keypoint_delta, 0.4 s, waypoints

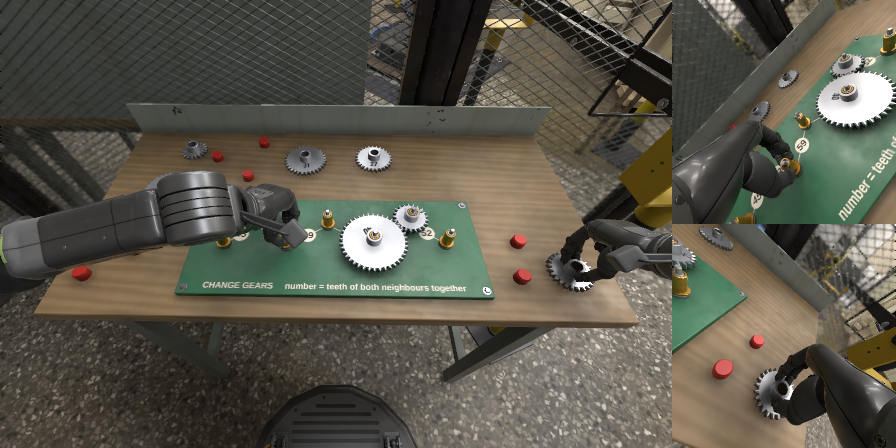R 416 469 251, 0 100 0, 4 0 100, 20, tips 15 28 124, 24 63 126, 6 64 125, -10 40 60, -21 40 55. L -92 446 301, 3 100 2, -34 3 -94, 9, tips 15 -34 124, 23 -58 125, 6 -58 125, -10 -43 56, -22 -42 51. Base. Head 0 50. Camera 483, 0 81 59, 100 0 0

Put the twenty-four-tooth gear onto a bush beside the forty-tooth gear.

R489450502501500517499500487t503527490i497485495m500487495r500500498l500501497 L499499500499501496502500506t500503500i501498500m500496500r500500500l500500499 B500500500
